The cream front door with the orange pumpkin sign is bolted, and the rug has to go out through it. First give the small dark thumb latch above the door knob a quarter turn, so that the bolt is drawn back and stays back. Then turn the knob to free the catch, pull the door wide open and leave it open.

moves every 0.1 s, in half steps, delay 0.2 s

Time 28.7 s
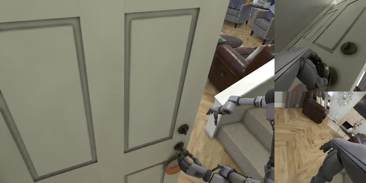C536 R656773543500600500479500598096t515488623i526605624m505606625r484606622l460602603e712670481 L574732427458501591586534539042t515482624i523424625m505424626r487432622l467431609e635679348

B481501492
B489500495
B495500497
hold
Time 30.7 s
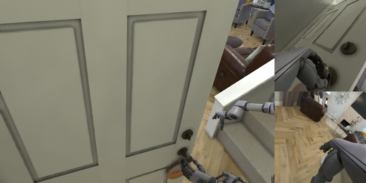C536 R663773532500600500483500598096t515488623i526605624m505606625r484606622l460602603e716670468 L577732419462501592587534536048t514484624i523421625m505421626r487431622l467430609e635679338

L522500456t501509500i501488499m500490498r499486500l498489501
L528500448t500508501i501490500m500491500r499486500l498491500
L534500444t500508500i501491500m500491500r499488500l498490498
L538500446t500509500i501492500m500492500r499489499l498490497
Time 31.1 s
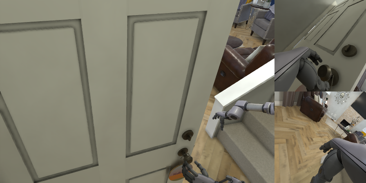C536 R663773532500600500483500598096t515488623i526605624m505606625r484606622l460602603e716670468 L579732413462501592587534536062t515491624i524414625m505414626r486421622l465420609e637677335

L538500452t500506500i500496500m500495500
L532500464i500499500m500499500l499496499
L526500474i500502500r500499500
L514500488i500503500
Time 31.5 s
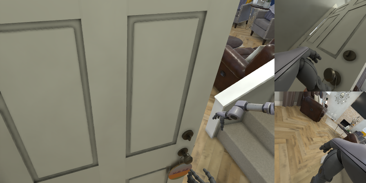C536 R663773532500600500483500598096t515488623i526605624m505606625r484606622l460602603e716670468 L587732401462501592587534536085t515502624i525401625m505403625r485405622l462406607e644673331

L504500496
L500500500
hold
hold
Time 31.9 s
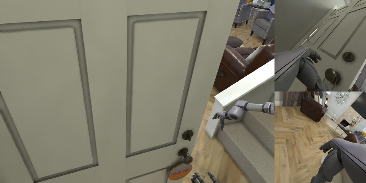C536 R663773532500600500483500598096t515488623i526605624m505606625r484606622l460602603e716670468 L591732397462501592587534536084t515503624i525404625m505403625r485404621l462405607e648672330

hold
hold
hold
hold
